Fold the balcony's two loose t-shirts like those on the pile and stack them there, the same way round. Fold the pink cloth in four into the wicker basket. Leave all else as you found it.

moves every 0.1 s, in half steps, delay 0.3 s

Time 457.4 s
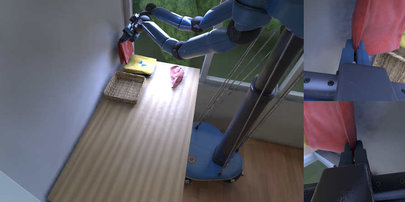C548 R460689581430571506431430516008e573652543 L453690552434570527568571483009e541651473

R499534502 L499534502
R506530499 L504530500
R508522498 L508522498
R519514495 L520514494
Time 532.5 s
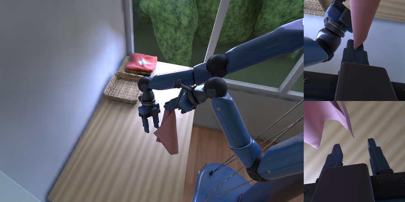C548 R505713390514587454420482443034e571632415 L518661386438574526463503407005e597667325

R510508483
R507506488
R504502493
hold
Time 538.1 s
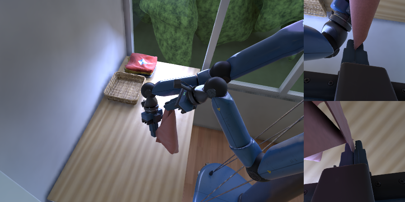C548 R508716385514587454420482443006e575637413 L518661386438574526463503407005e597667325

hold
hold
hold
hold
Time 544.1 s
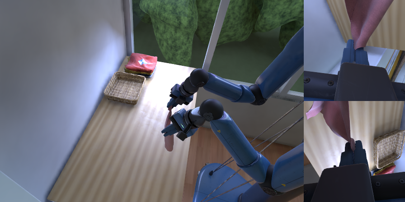C548 R526688410458590512412456520006e623666411 L516674362443581514559552438005e605669315

R535472496510518506500 L499508483513480494500
R536472494509518505500 L499508483511480493500
R532478494504514505500 L499506486509484494500
R521484496502510504500 L499504490507488497500
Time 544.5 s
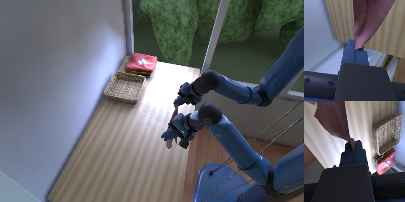C548 R534682410455586524419450529006e629668410 L516676359445582513570554453005e606669314

R510490499503506502500
hold
L500500500500500500500
hold
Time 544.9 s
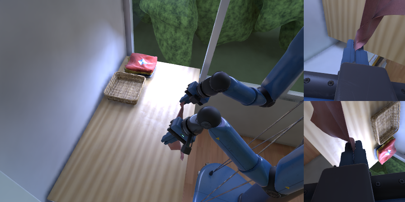C548 R540677408455583532424446535006e633668409 L516677356446583513576554465005e606669313

hold
hold
hold
hold
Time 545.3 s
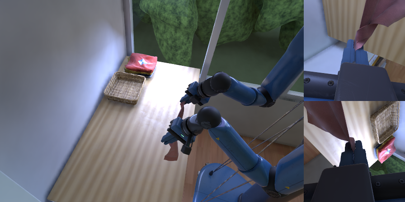C548 R539677408455583532424445534006e633668409 L516677356446583513576554465005e606669313

hold
hold
hold
hold
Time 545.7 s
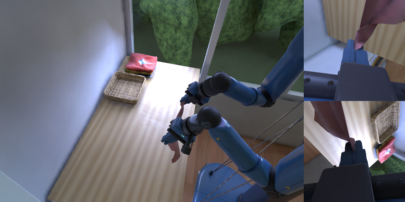C548 R540677408455583532424445534006e632668409 L516677356446583513576554465005e607669313

hold
hold
hold
hold
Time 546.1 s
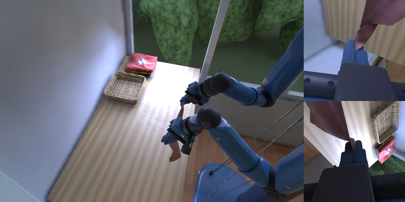C548 R539677408455583532424445534006e632668409 L516677356446583513576554465005e607669313

hold
hold
hold
hold
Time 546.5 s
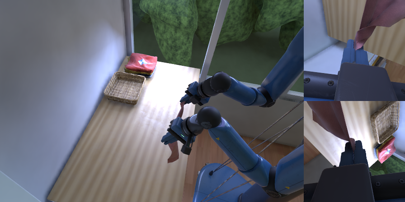C548 R539677408455583532424445534006e632668409 L516677356446583513576554465005e607669313

hold
hold
hold
hold
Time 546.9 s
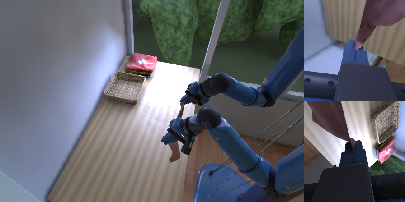C548 R539677408455583532424445534006e633668409 L516677356446583513576554465005e606669313

hold
hold
hold
hold
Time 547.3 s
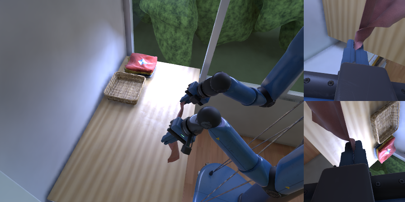C548 R539677409455583532424445534006e632668409 L516677356446583513576554465005e607669313

hold
hold
hold
hold
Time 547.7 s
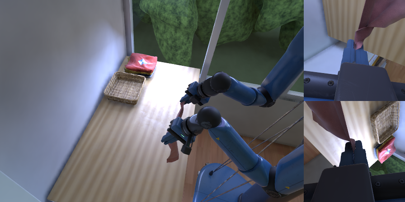C548 R539677409455583532424445534006e632668409 L516677356446583513576554465005e607669313

hold
hold
hold
hold
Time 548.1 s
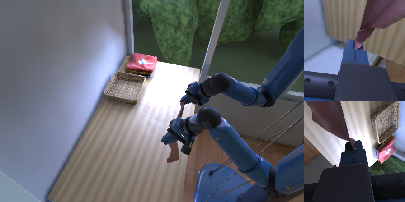C548 R539677408455583532424445534006e632668409 L516677356446583513576554465005e607669313

hold
hold
hold
hold
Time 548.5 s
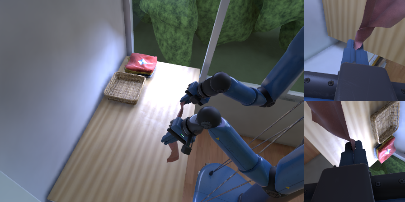C548 R539677408455583532424445534006e632668409 L516677356446583513576554465005e607669313

hold
hold
hold
hold
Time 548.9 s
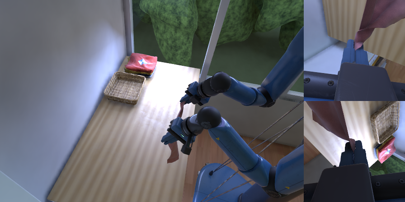C548 R539677408455583532424445534006e632668409 L516677356446583513576554465005e607669313

hold
hold
hold
hold
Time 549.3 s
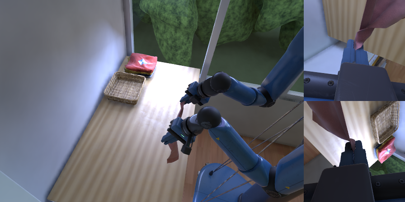C548 R539677409455583532424445534006e633668409 L516677356446583513576554465005e607669313

hold
hold
hold
hold
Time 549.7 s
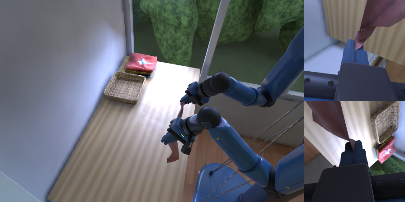C548 R539677409455583532424445534006e633668409 L516677356446583513576554465005e607669313

hold
hold
hold
hold
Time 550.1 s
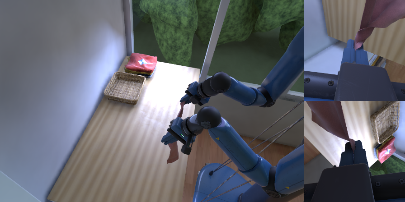C548 R539677408455583532424445534006e632668409 L516677356446583513576554465005e606669313

hold
hold
hold
hold
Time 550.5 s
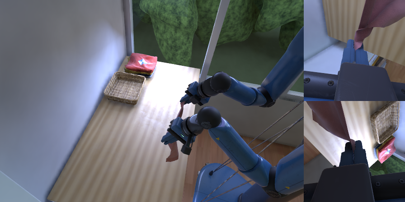C548 R539677409455583532424445534006e633668409 L516677356446583513576554465005e607669313

hold
hold
hold
hold
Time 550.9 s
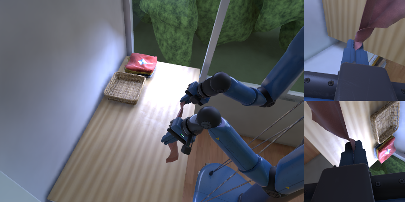C548 R539677409455583532424445534006e632668409 L516677356446583513576554465005e606669313

hold
hold
hold
hold
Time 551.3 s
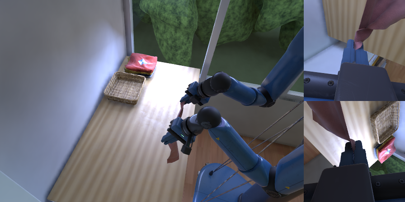C548 R540677409455583532424446534006e633668409 L516677356446583513576554465005e607669313

hold
hold
hold
hold
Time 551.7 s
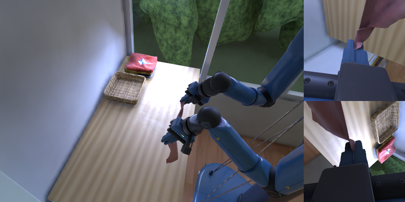C548 R539677408455583532424445534006e632668409 L516677356446583513576554465005e607669313

hold
hold
hold
hold
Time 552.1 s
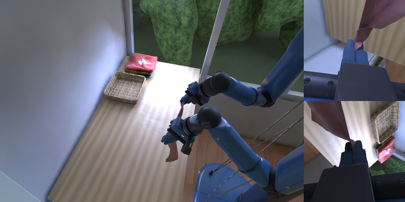C548 R539677409455583532424445534006e632668409 L516677356446583513576554465005e607669313

hold
hold
hold
hold
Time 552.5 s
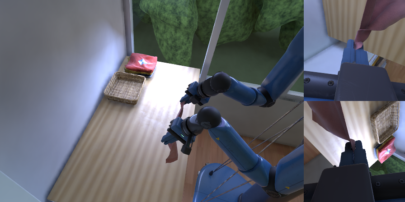C548 R539677408455583532424445534006e632668409 L516677356446583513576554465005e607669313

hold
hold
hold
hold
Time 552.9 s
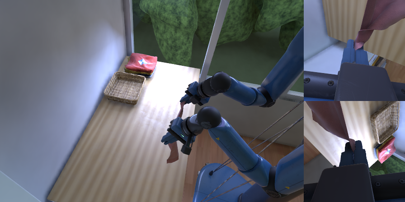C548 R539677408455583532424445534006e632668409 L516677356446583513576554465005e606669313

hold
hold
hold
hold
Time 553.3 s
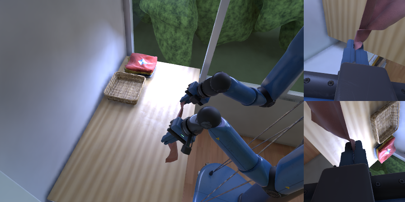C548 R539677409455583532424445534006e632668409 L516677356446583513576554465005e606669313

hold
hold
hold
hold
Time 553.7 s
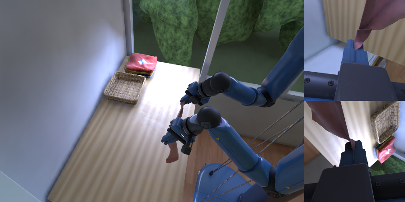C548 R539677408455583532424445534006e632668409 L516677356446583513576554465005e607669313

hold
R502500501501500498500 L499500497498498499500
R502500504500502496500
R501500506500502496500 L498500496497498498500
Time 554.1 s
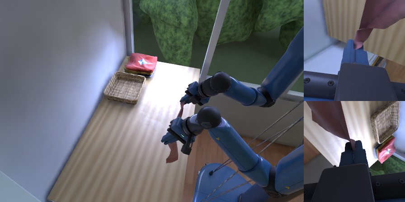C548 R539677408455583532424445534006e632668409 L516677356446583513576554465005e607669313

R503500507503502495500 L497500493494496499500
R503500507504502493500 L497500493494496499500
R503500507501504494500 L498500492494496499500
R503500507500504496500 L497500493494498499500
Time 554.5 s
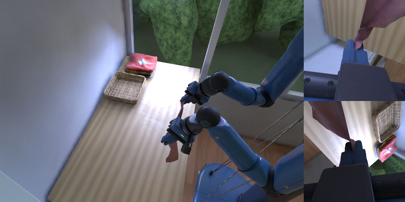C548 R540677409458584533422447535006e631668409 L515677355447584510577553465005e606669314

R502500504502502497500 L498500496497498498500
hold
L501498498
hold
